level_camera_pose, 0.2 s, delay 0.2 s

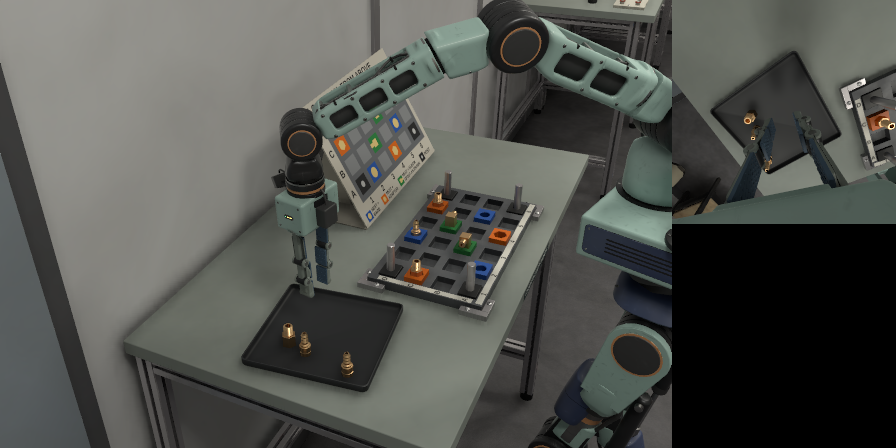R -66 765 1057, 3 100 1, 61 -2 79, 34. Base. Camera 871, -2 53 85, 100 4 0
R484691514503600501561498579034 B500500500

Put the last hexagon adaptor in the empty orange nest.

R472697501501600500545499589034
